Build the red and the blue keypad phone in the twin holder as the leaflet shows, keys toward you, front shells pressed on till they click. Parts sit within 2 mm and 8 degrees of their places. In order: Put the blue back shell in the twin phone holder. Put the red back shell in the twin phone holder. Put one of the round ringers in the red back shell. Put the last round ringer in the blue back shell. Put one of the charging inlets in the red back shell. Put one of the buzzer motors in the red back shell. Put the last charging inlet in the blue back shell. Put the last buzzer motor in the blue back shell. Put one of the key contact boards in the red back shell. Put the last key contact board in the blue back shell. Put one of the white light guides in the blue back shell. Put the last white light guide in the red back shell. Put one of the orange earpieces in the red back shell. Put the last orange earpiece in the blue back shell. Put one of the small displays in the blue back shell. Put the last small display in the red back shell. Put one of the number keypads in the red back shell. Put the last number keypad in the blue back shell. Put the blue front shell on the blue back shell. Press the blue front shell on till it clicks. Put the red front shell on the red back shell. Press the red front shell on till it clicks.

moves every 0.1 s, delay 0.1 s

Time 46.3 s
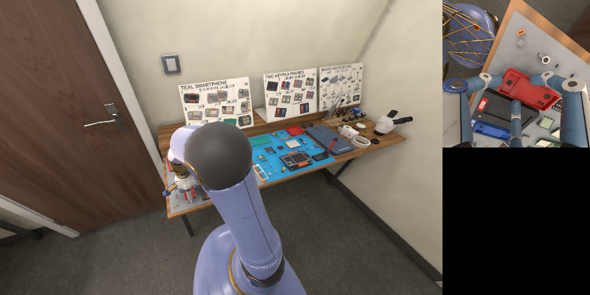C544 R463654337500600500467500594052t500467637i530516638m470516638e499538287

R508482503t500501500
R522484509498499500500
R535493514497498500500
R541501516497498500500
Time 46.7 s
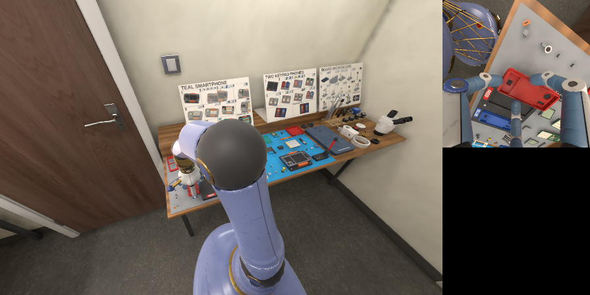C544 R469649339500600498466502594052t500467638i530516638m470516638e503537286

R538506515498498500500
R528509512498499500500
R518509507
R509505503499499499500
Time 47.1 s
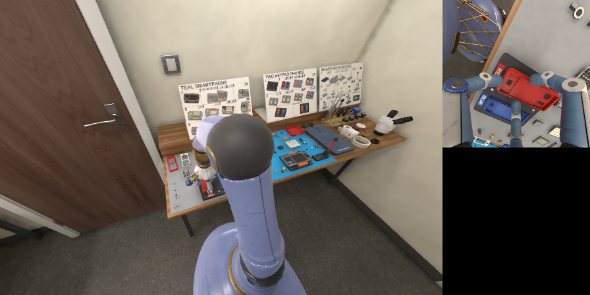C544 R483651345499600495464504593052t500467638i530516638m470516638e507537289

hold
R500500500
hold
Ri495500499
R500502500501501502500
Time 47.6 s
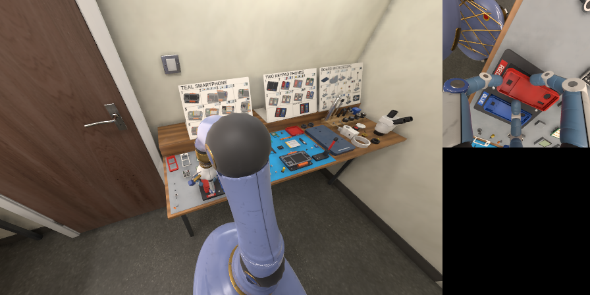C544 R484652345500600494463505593052t500467638i530516638m470516638e506537291

R501504499501501504500
R501505499500501505500
R501506500500500504500
R501504500500501503500
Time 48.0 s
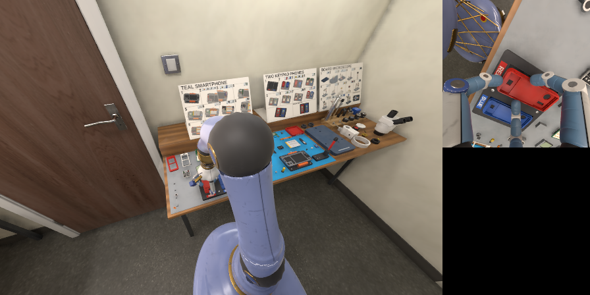C544 R484654345495600495464503593052t500467638i530517638m470517638e507537291

R500501500500502501500
R500500500500502500500
R499500500500502499500i496498499
R499500500500501497500
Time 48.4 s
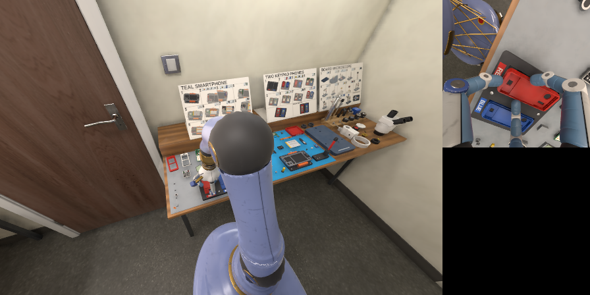C544 R484655345493600495466502594051t500467638i530517638m470517638e507537291

R499500501500500495500
R499501501500500495500
R499501501500499496500
R500500501500499497500
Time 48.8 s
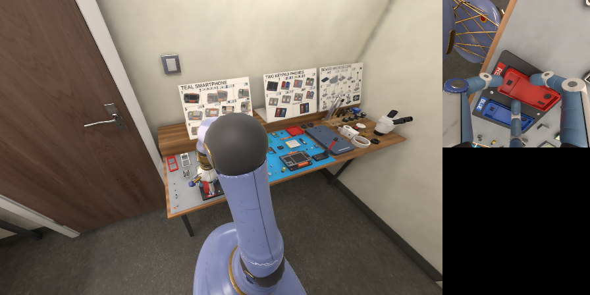C544 R484655345499600495467504594051t500467638i530516638m470516638e505538292

hold
Ri496499498
hold
hold
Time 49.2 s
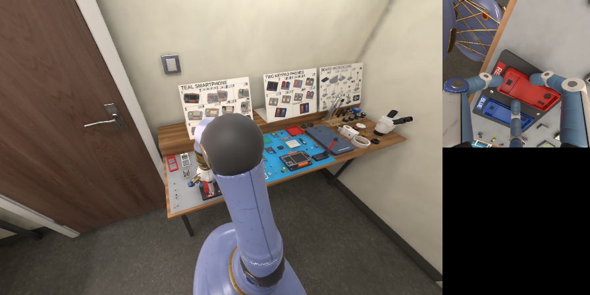C544 R484655345501600495466505594051t500467638i530516638m470516638e504538292

Ri498500500m502500500
Ri500500501m501500500
Rt500499501i501500502m499501501
Rt500498502i502501502m498501502
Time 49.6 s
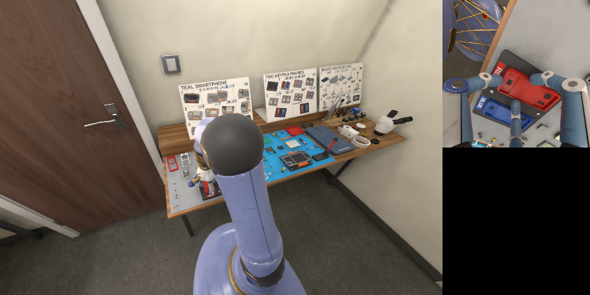C544 R484655345501600495466505594051t500467638i530516638m471516638e504538292

Rt500496504i502501502
Rt500496503i502502501m497502502
Rm498502501
Rt500498500i501502500
R500498500
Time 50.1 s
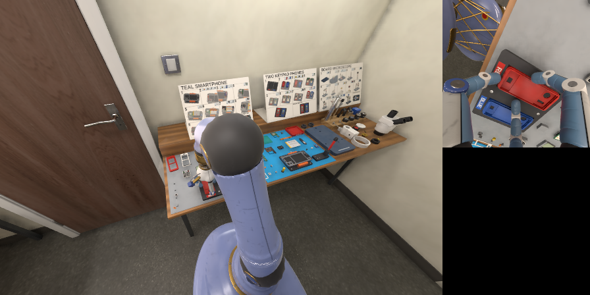C544 R484655345501600495466505594059t500462642i533518641m468518641e504538292

R500493500501499501500i501501500m499501500
R500489500503499501500
R500487499504500501500
R500489500
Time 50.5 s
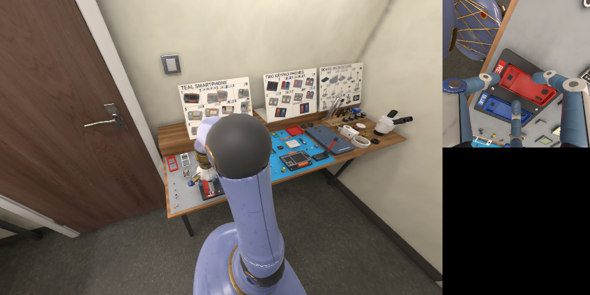C544 R484652345500600498465502594061t500461641i534519641m467519641e506537290

R500494500502500500500
hold
R500500500500500500500
R500500500
